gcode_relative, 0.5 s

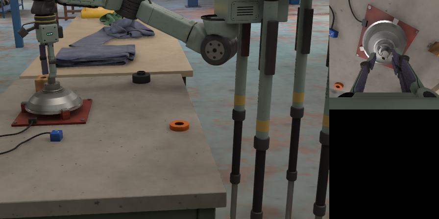R 794 96 146, 0 0 -100, 35 -94 0, 42. Base. Camera 584 1474 484, -10 -94 -33, -99 11 -2

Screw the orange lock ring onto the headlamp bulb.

G91 G1 X-91.1 Y46.5 Z22.0 A-0.4 B-0.2 C22.3 S77.6
